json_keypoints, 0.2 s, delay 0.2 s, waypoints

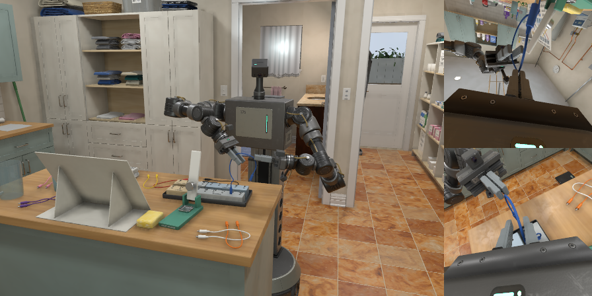R 577 107 184, 10 74 -67, 99 -13 0, 23. L 565 181 207, 38 -91 14, 92 38 0, 2. Base. Camera 1962 681 631, -87 -42 -25, -43 90 0
{"right": {"points": [565.2, 18.8, 264.2, 555.6, 110.1, 184.1, 597.8, 104.6, 184.1]}, "left": {"points": [519.7, 290.3, 189.6, 575.5, 184.9, 206.7, 554.9, 176.3, 206.7]}, "base": [0.0, 0.0, 0.000]}

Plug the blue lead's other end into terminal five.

{"right": {"points": [526.9, 71.5, 236.8, 536.9, 143.5, 137.4, 589.4, 128.5, 147.3]}, "left": {"points": [518.5, 290.0, 190.3, 575.8, 185.3, 207.4, 554.0, 176.1, 207.4]}}
